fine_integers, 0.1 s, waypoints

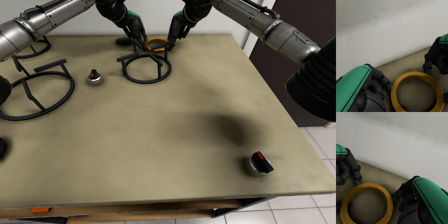R 802 -23 16, 0 38 -92, 100 1 0, 27, tips 12 18 124, 14 77 126, 6 44 74, -10 40 66, -22 39 60. L 803 69 16, 0 -38 -92, -100 -1 1, 26, tips 10 -19 124, 14 -77 125, 7 -44 74, -10 -40 66, -22 -39 59. Base. Camera 238 -2 285, 64 -2 -77, -2 -100 1
80193,-2255,1634,-19993,-20145,-4013,2741,1158,1784,12441,1383,7674,12566,647,4376,7448,-978,4021,6620,-2153,3927,5955,80263,6882,1619,20196,-19885,3953,2637,980,-1892,12386,1401,-7687,12538,653,-4369,7421,-991,-3993,6634,-2152,-3917,5938,0,0,0

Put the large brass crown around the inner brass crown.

80120,-1522,1426,-19951,-20118,-4093,2474,1657,1989,12445,1487,7423,12556,641,4378,7479,-991,4010,6557,-2132,3928,5865,80208,6136,1187,20121,-19756,4082,2410,1506,-2003,12431,1532,-7332,12541,645,-4304,7390,-995,-4000,6600,-2115,-3915,5821,4,21,-1
